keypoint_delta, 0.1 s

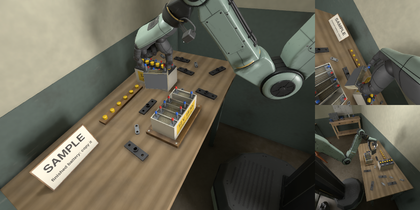R -39 309 511, 3 97 26, -99 -1 16, 45, tips 20 12 149, 19 99 150, 8 53 76, -14 51 68. Base. Camera 539, -6 70 71, 100 9 0

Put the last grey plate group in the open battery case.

R542502489500498486537500505t502524497i503476497m500500500r500500500 B500500500
